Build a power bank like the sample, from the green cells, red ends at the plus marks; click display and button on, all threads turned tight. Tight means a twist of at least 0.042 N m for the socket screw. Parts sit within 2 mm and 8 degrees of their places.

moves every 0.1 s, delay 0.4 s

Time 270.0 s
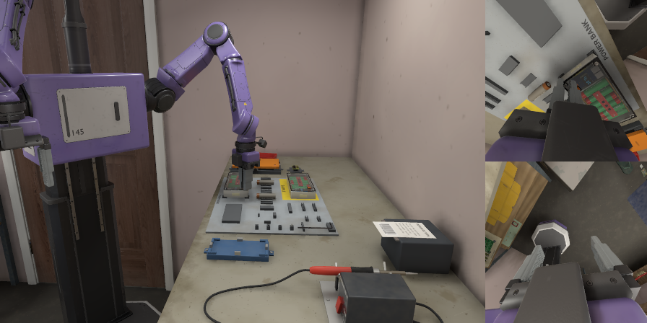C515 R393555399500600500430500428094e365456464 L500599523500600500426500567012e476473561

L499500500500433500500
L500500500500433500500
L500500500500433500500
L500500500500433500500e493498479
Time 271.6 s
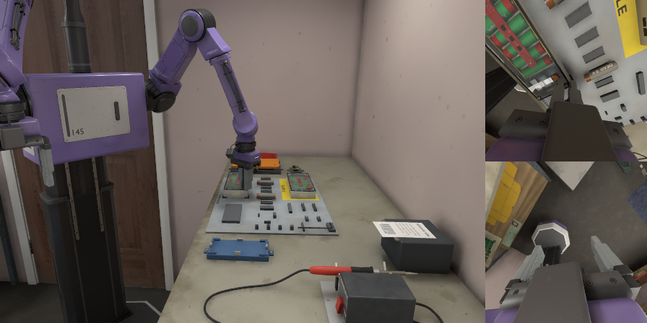C515 R394555399500600500430500428094e365455464 L500599523500600500586501448012e462469523

L500500500500437500500
L500500500500456500500
L500500500500478500500
hold
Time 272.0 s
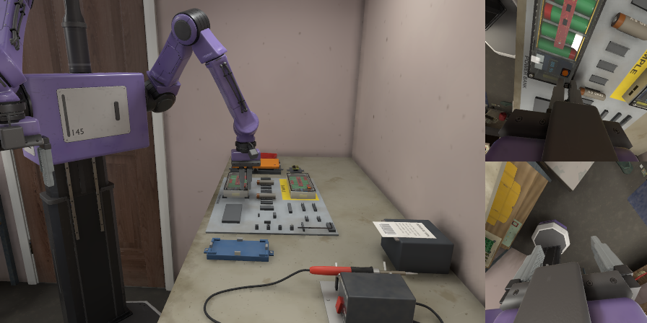C515 R393555399500600500430500428094e365455464 L500599523499600500596501529012e458472515

hold
hold
L500500500500501500488
hold
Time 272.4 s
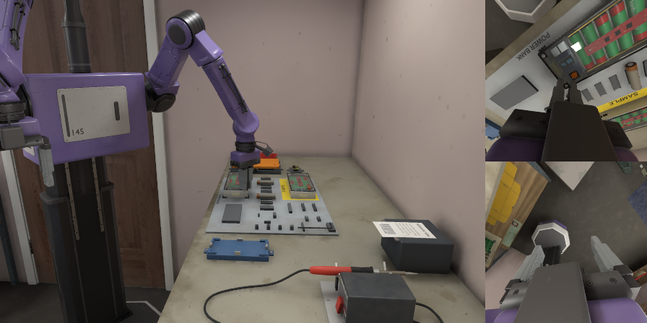C515 R393555399500600500430500428094e365455464 L500599523500600500571500571012e457473512

hold
L500500500500500500500
L500500500500504500500
L500500500500523500500
L500500500500545500500
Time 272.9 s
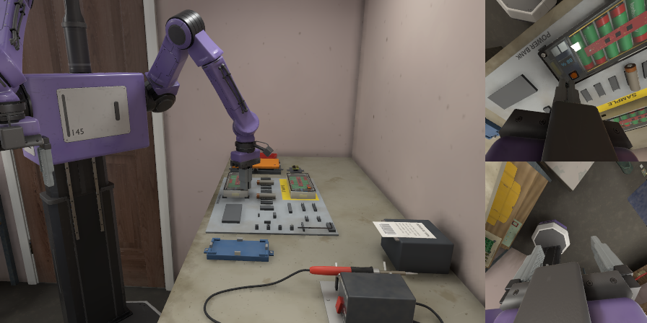C515 R393555399500600500430500428094e365455464 L500599523500600500571500570005e457473512

L500500500500560500500
L500500500500566500500
L500500500500567501500
L500500500500567501500
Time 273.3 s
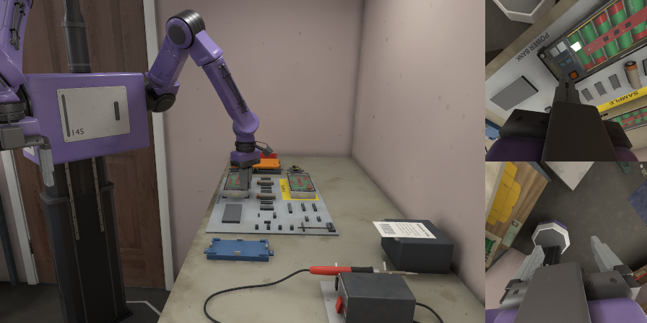C515 R393555399500600500430500428094e365455464 L500599523500600500581500559005e458472514

L499500500499567501500
L499500500499567501500
L499500500499567501500
L499500500500567501500
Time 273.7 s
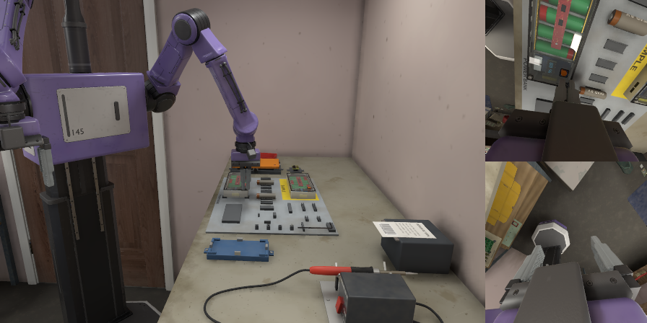C515 R394555399500600500430500428094e365455464 L500599523500600501598500482005e461470521

L499500500500567500500
L499500500500567500500
L499500500500567501500
L499500500500567501500
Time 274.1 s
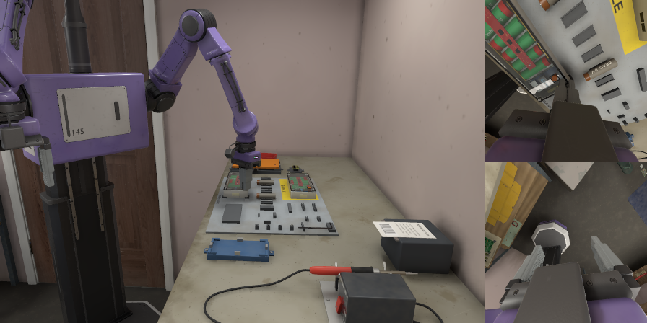C515 R394555399500600500430500428094e365455464 L500599523500600500553500415005e465468530

L499500501500567501500
L499500501500567501500
L499500501500567500500
L499500501500567500500
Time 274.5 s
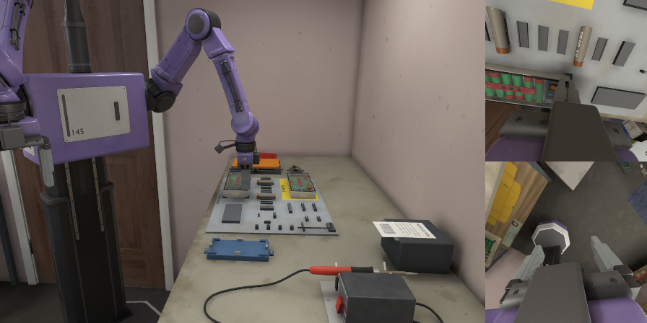C515 R394555399500600500430500428094e365455464 L500599523500600501473501404005e468468537

L499500501500567500500
L500500501500567501500
L500500501500567501500
L500500501500567501500
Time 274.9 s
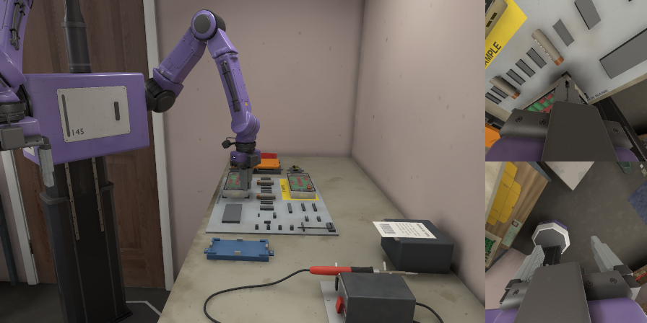C515 R394555399500600500430500428094e365455464 L500599523501600500411501455005e472469546

L500500501500567500500
L500500501500567500500e510518539
L500500501500567500500
L500500501499567500500
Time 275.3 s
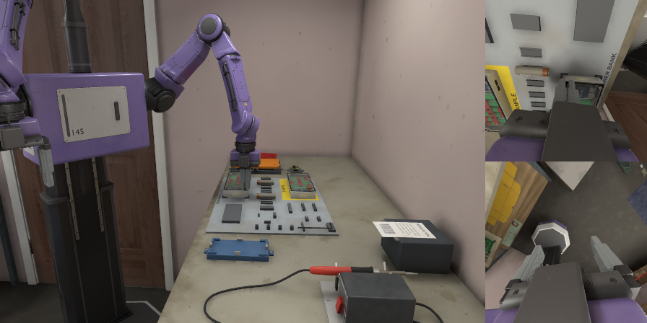C515 R394555399500600500430500428094e365455464 L500599523500600500407500536005e475472558

L500500501499567500500
L500500501500567500500e506526533
L500500501500567500500
L500500500500567500500
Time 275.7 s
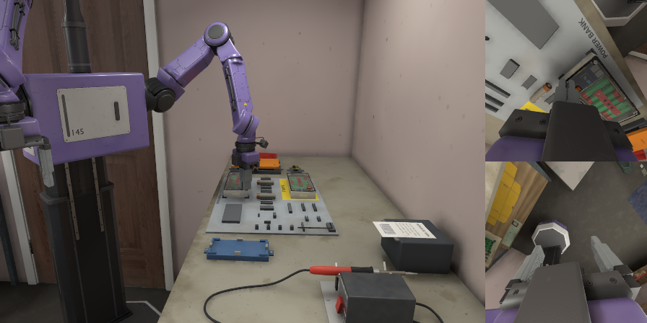C515 R394555399500600500430500428094e365455464 L500599523500600500464500593005e479479571

L500500500500567500500e503525524
L500500500500563500500
L500500500500544501500
L500500500500522501510
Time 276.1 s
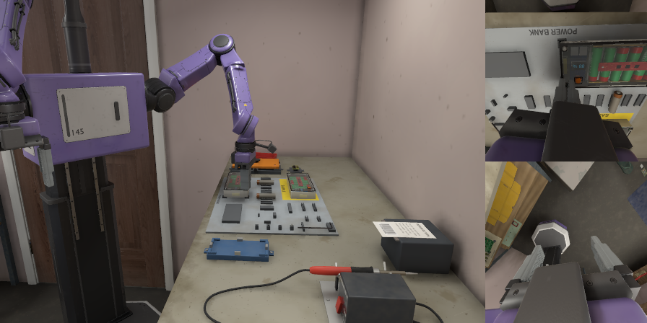C515 R394555399500600500430500428094e365455464 L500599523500600500545500589005e480488582

L500500500500506500507
L499500500
hold
L499500500500496500500
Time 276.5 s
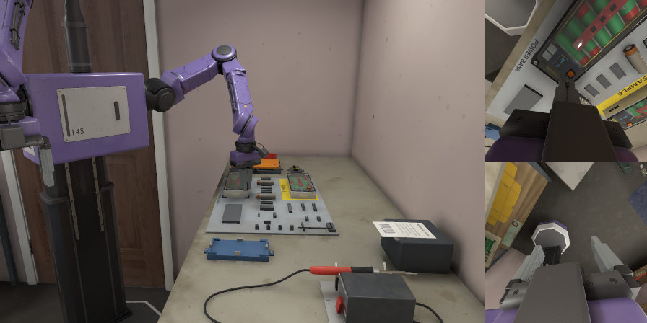C515 R394555399500600500430500428094e365455464 L500599523500600500591500541005e481494587

L500500500500477500500
L500500500500455500500e499486488
L500499500500439500500
L500499500500434500500
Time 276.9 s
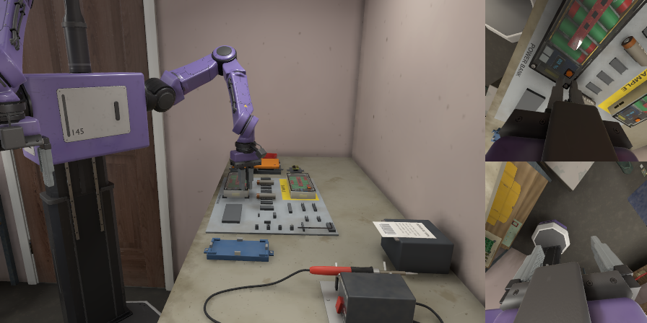C515 R394555399500600500430500428094e365455464 L500599523500600500592500539015e481494587

L500499500500433500500e496476476
L500500500500433500500
L500500500500433500500
L500500500500433500500e493477468
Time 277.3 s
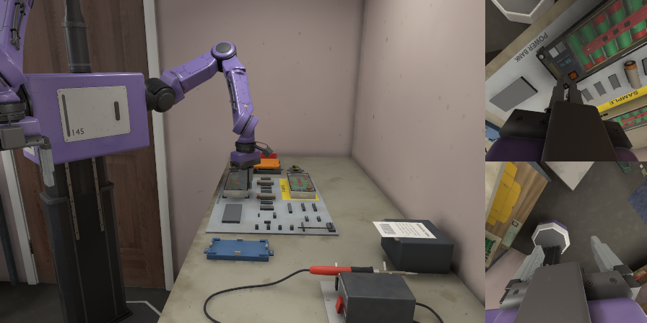C515 R394555399500600500430500428094e365455464 L500599523500600500559500581012e480487581

L500500500500432500500
L499500500500433499500e491481466
L499500500500433499500
L500499500500433500500
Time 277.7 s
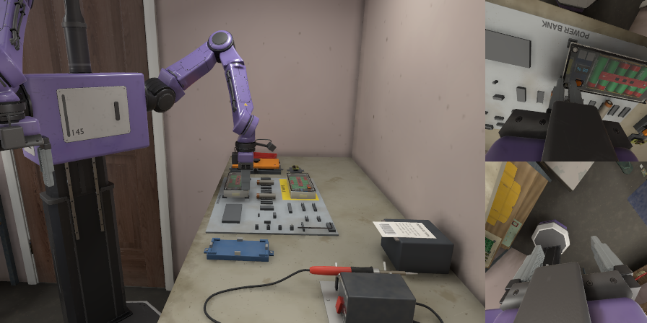C515 R394555399500600500430500428094e365455464 L500599523500600500480500598012e479479570

L500500500500432500500
L499500500500433501500
L499499500500433500500
L500499500500433500500
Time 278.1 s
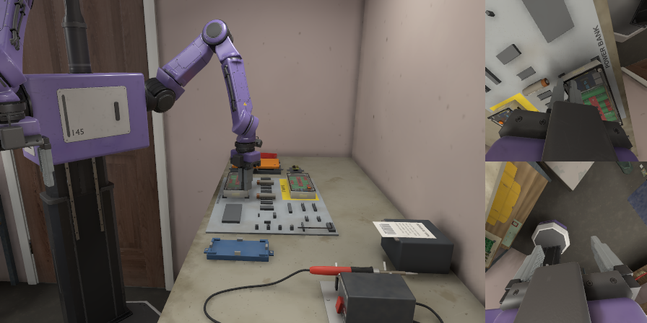C515 R394555399500600500430500428094e365456464 L500599523501600500414501551011e475472558

L500500500500433500500
L500500500500433500500
L500500500500433500500
L500500500500433500500
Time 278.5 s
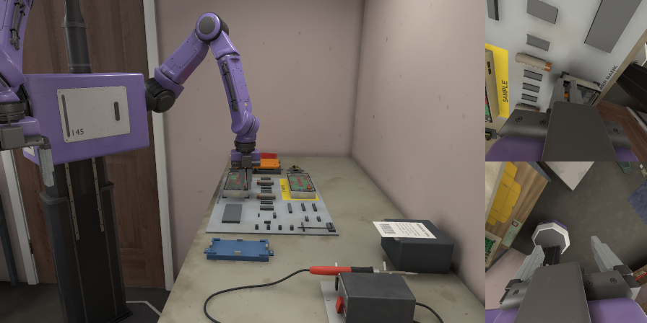C515 R393555399500600500430500428094e365456464 L500599523500600500405500470012e471469546

L500500500500433500500
L500500500500433500500
L500500500500433500500
L499500500500433500500
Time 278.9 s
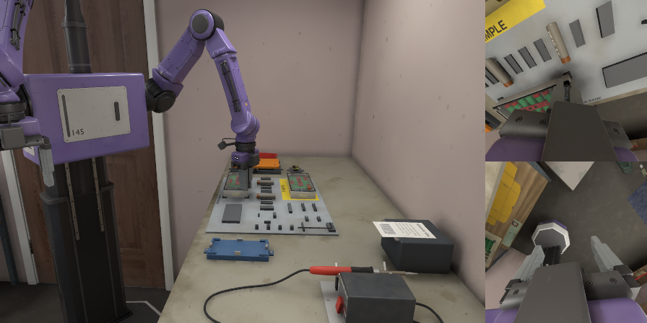C515 R394555399500600500430500428094e365456464 L500599523500600500458500409012e468468537

L500500500500433500500
L500500499500434500500
L500500499500434500500
L499500500500433499500
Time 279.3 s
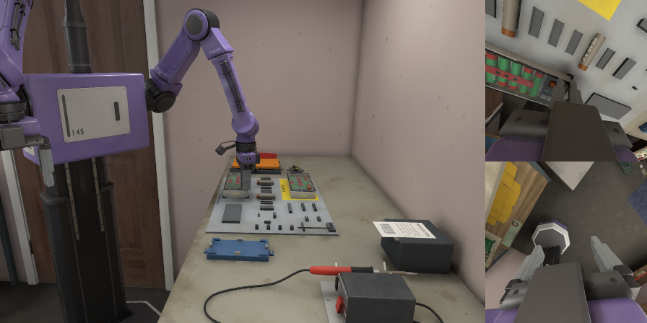C515 R394555399500600500430500428094e365456464 L500599523500600501539501408012e465469529

L499500500500433499500
L500499500500433500500
L500499500500433500500
L500500500500437500500
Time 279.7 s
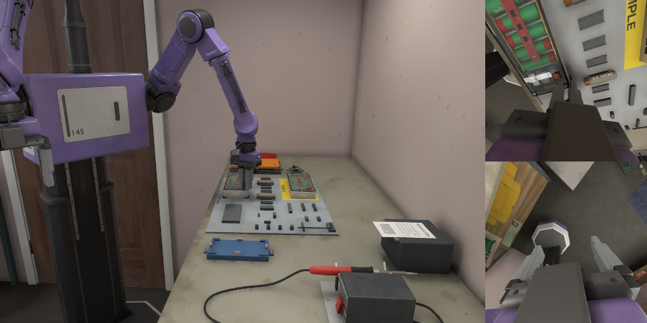C515 R394555399500600500430500428094e365456464 L500599523499600500594501467012e461470521

L500500500500456500500
L500500500500478500500
L500500500
hold
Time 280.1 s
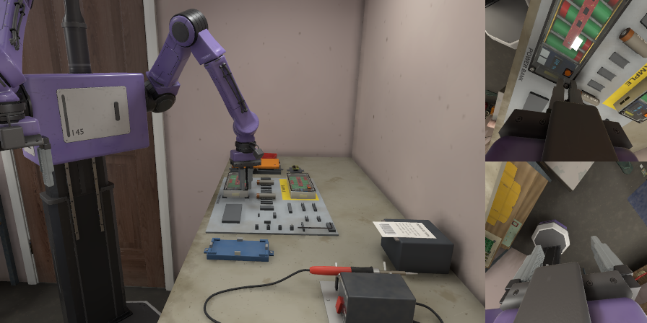C515 R393555399500600500430500428094e365456464 L500599523500600500588500547012e457473513

hold
L500500500500500500488
hold
hold
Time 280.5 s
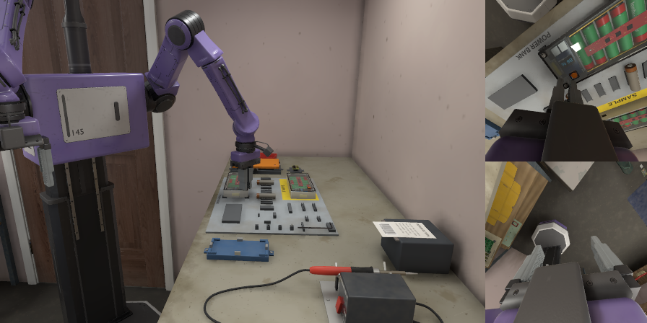C515 R393555399500600500430500428094e365456464 L500599523500600500571500571012e457474512

hold
L500500500500513500500
L500500500500535500500
L500500500500555500500
L500500500500564500500
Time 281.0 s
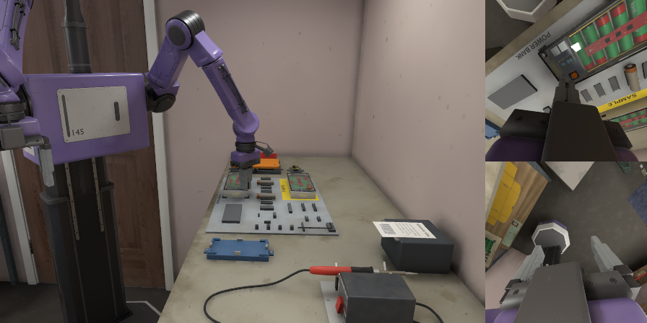C515 R394555399500600500430500428094e365456464 L500599523500600500571500571005e457474512

L500500500499566500500
L500500500499567501500
L500500500499567501500
L499500500500567501500
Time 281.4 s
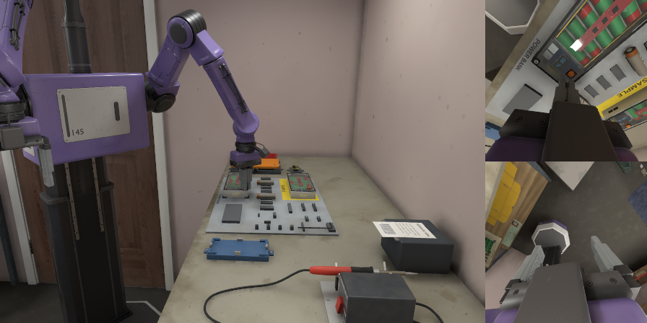C515 R393555399500600500430500428094e365456464 L500599523500600501594500533005e459472516

L499500500500567500500
L499500500500567500500
L499500500500567501500
L499500500500567501500
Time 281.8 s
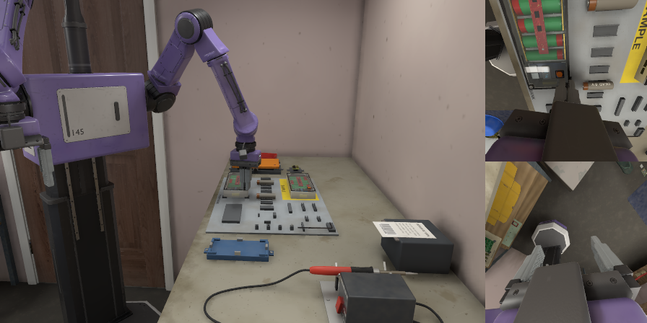C515 R394555399500600500430500428094e365456464 L500599523500600500588500453005e463469525

L499500500500567501500
L499500500499567501500
L499500500500567501500
L499500501500567501500
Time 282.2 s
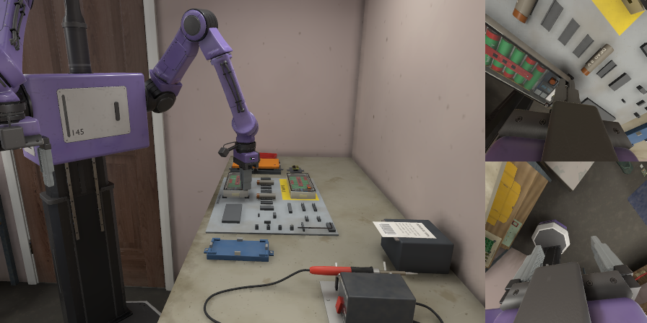C515 R394555399500600500430500428094e365456464 L500600523500600501524501403005e466468532

L499500501500567500500
L499500501500567500500
L499500501500567501500
L500500501500567501500
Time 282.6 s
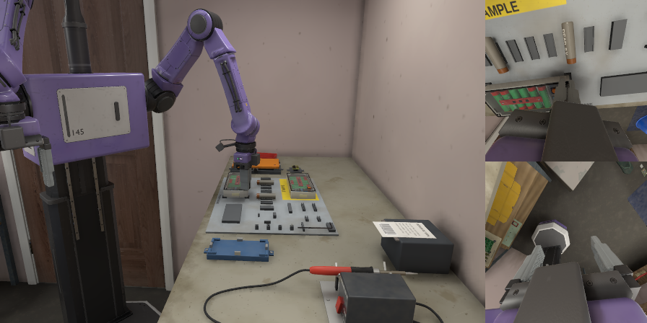C515 R394555399500600500430500428094e365456464 L500600523500600500445501417005e469468540

L500500501500567501500
L500500501500567500500e512512537
L500500501500567500500
L500500501500567500500
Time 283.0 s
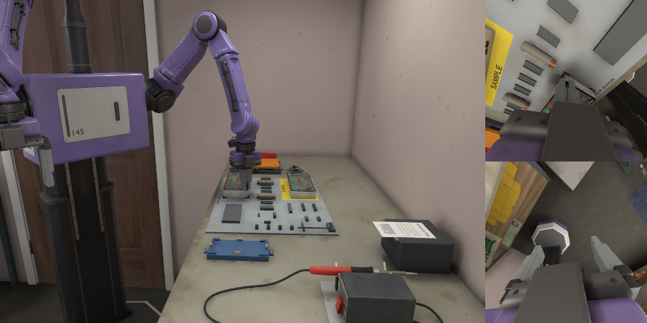C515 R394555399500600500430500428094e365456464 L500600523500600500401500485005e473470550

L500500501500567500500
L500500501500567500500
L500500501500567500500e507523536
L500500501500567501500
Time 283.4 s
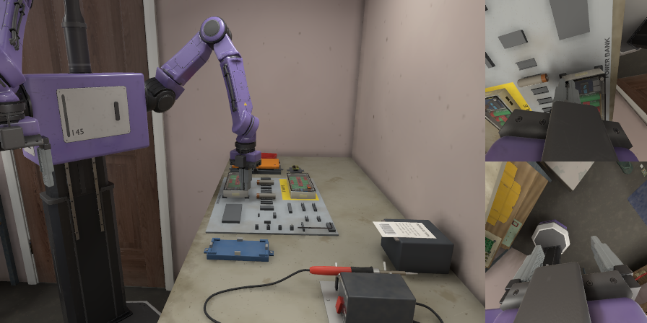C515 R394555399500600500430500428094e365455464 L500600523500600500423500563005e477475563

L500500500499567501500
L500500500500567500500e504525529
L499500500500567500500
L499500501500567500500
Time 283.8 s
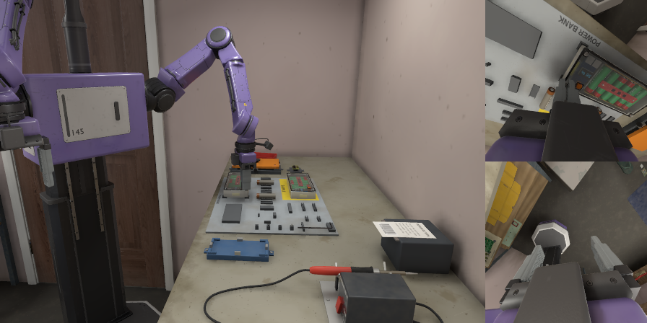C515 R393555399500600500430500428094e365456464 L500600523500600500495500600006e480482575

L500500501500555501500e501520519
L500500500500533500500
hold
L500500500500503500500
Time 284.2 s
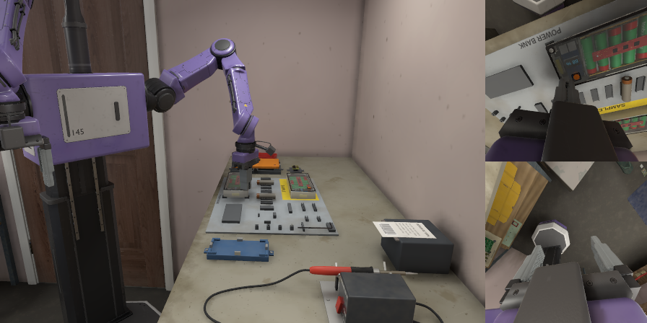C515 R394555399500600500430500428094e365456464 L500600523500600500570500572006e481491584

hold
hold
hold
L500500500500500500510
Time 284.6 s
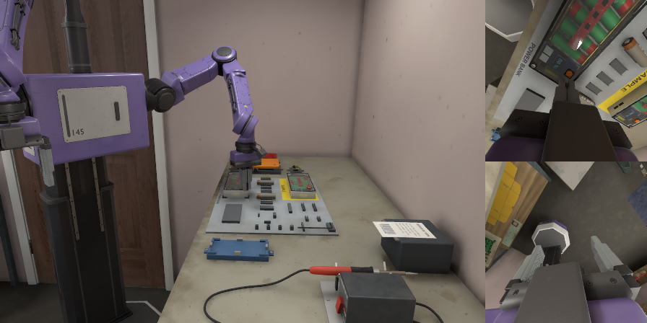C515 R394555399500600500430500428094e365456464 L500600523500600500592500539005e481494587

L500500500500500500507
hold
hold
L500495499499499500500
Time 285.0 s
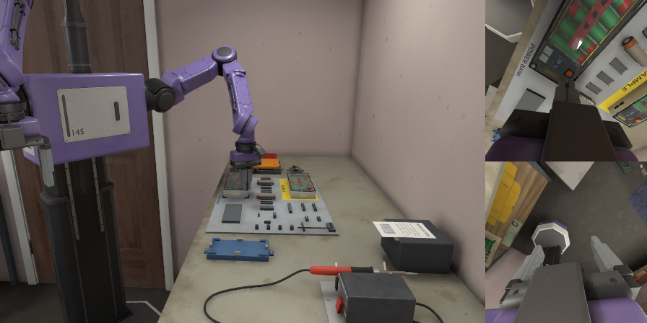C515 R394555399500600500430500428094e365456464 L500600523500600500592500539010e481494587

L500487498499497500500
L502482494500490500500
L506482487500477500500
L511486480500464500500
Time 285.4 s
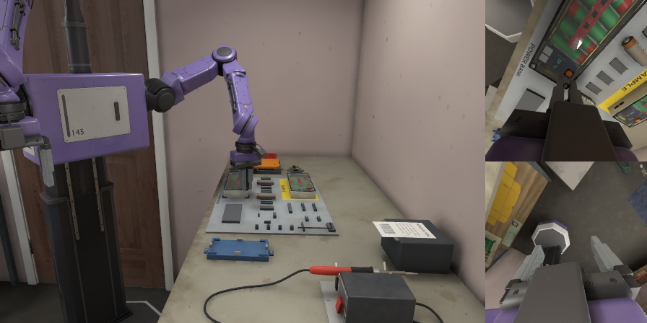C515 R394555399500600500430500428094e365456464 L500599523500600500592500539012e481494587

L514493474500454500500e507484465
L515497471500449500500e508485458
L515500469500447500500
L515500469500447500500
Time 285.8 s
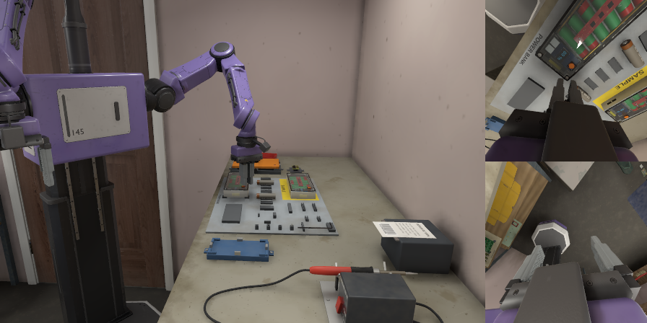C515 R393555399500600500430500428094e365456464 L502593519500600500580500560012e480489583

L515500469500447500500
L515499469499446500500
L515499470499446499500
L516500470500446499500
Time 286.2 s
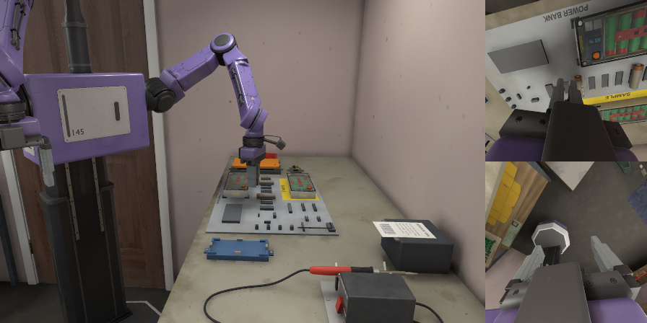C515 R394555399500600500430500428094e365456464 L507593509500600500528500596012e483483567

L515500470500446499500
L515500469500446500500
L515499469499447500500
L516500470499447500500
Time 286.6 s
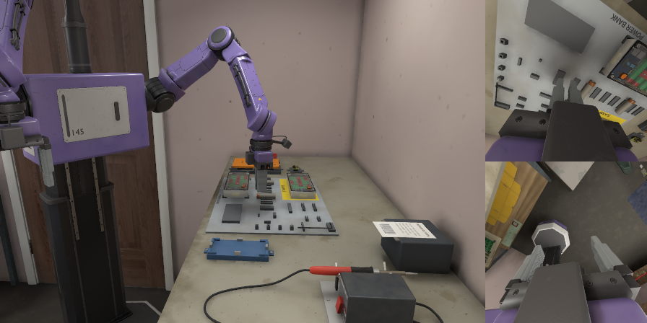C515 R394555399500600500430500428094e365456464 L513593498500600500463500593012e482480550

L516500470500447499500
L516500470500446499500
L515499470500446499500
L515500470500446500500
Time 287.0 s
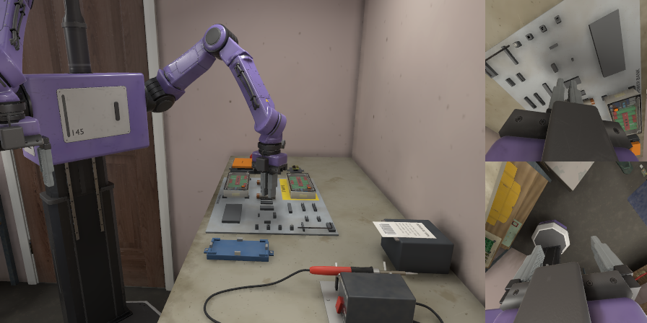C515 R394555399500600500430500428094e365456464 L519593487500600500413500550012e480481535

L515500470500446500500
L515501470500447500500
L515503471500448499500
L513509474499455499500
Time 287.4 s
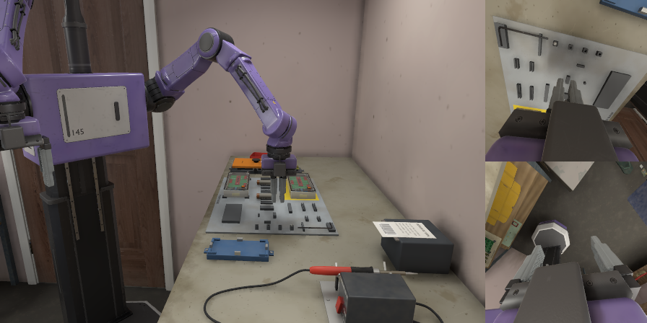C515 R393555399500600500430500428094e365456464 L524593476500600500401500485012e477485521

L510517480499465499500
L506521488499477500500
L503520494500488500500
L502514498
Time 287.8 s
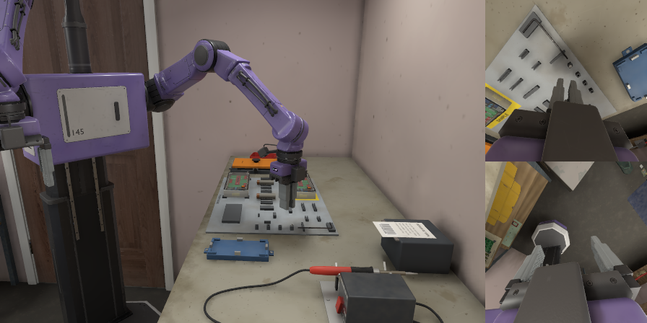C515 R394555399500600500430500428094e365456464 L529594466500600501429500429012e475494511

hold
L500502500
hold
hold
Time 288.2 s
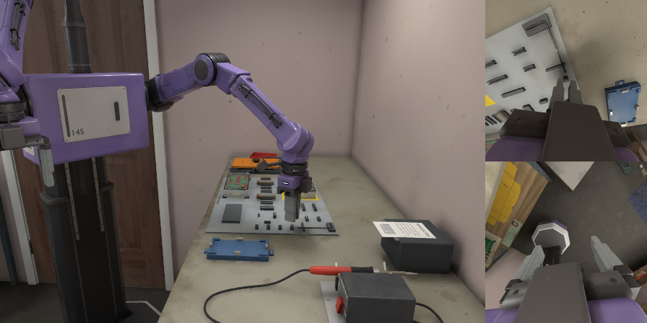C515 R394555399500600500430500428094e365456464 L531601462500600501446500416012e476502507

hold
L500503501
L500507501
L500508501
L500506500
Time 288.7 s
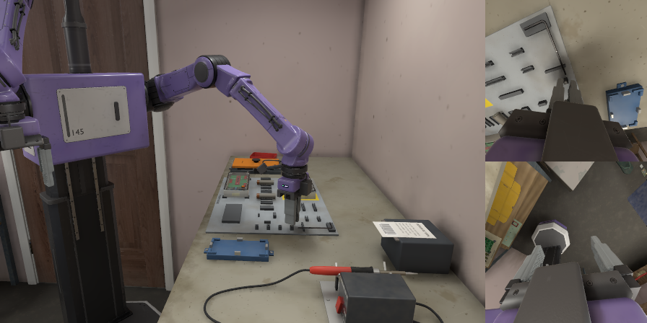C515 R394555399500600500430500428094e365456464 L531601462500600500445500416012e476502507

hold
hold
hold
L499500500500500500488
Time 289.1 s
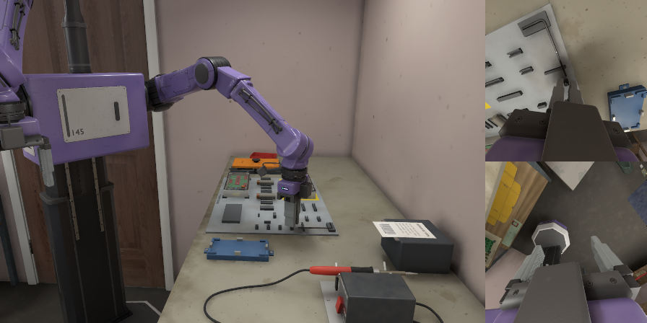C515 R394555399500600500430500428094e365456464 L531604463500600500445500416012e476504507

hold
L500500500
hold
hold
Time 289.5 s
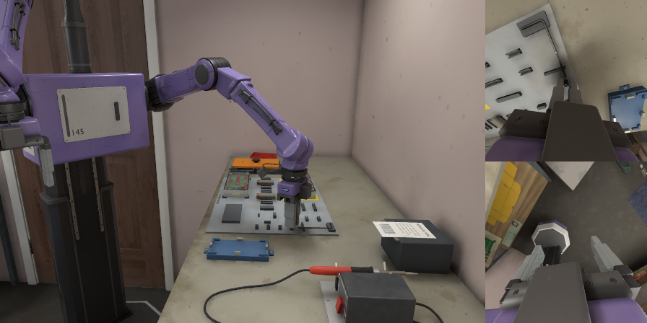C515 R393555399500600500430500428094e365456464 L531604463500600500445500416005e476504507

hold
L500490501
L499479502500499500500
L496467509500494500500
L492462518500487500500
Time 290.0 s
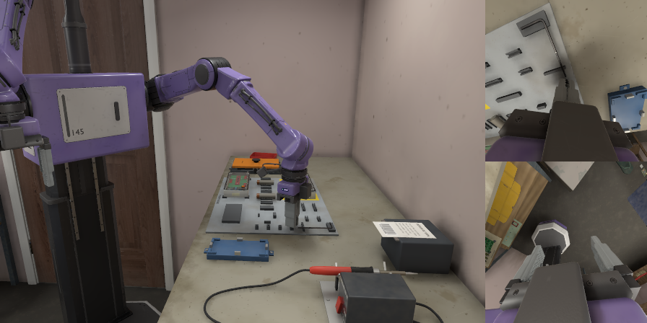C515 R393555399500600500430500428094e365456464 L531604462500600500445500416005e476504507

L486468533500475500500
L480478546500465500500
L476490557500458501500
L474496561501455501500
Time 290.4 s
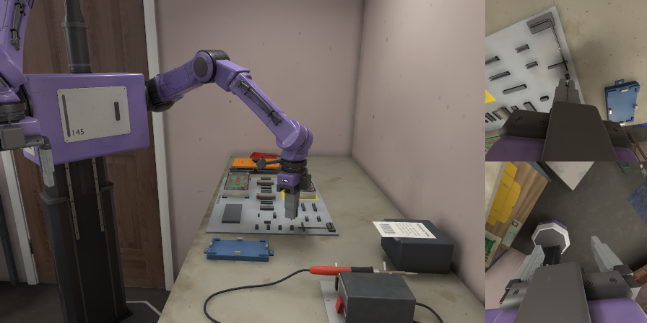C515 R394555399500600500430500428094e365456464 L530594465500600500451500413005e474495509

L473499563501453501500
L473500562501453500500
L474500562500453500500
L474500562500453500500
